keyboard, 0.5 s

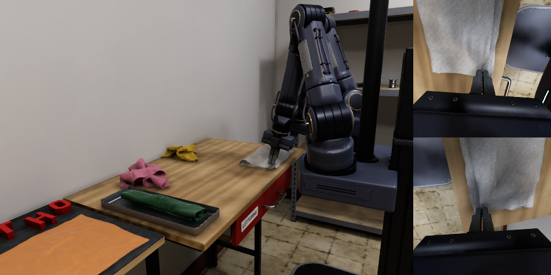R 388 392 1405, -19 97 12, -84 -23 50, 2. L 248 391 1165, -20 97 12, 83 23 -50, 2. Base. Camera 1219, -1 24 97, 100 3 0

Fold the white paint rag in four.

R> d2 f4 s2 l1 L> d3 f4 s2 k1 l1
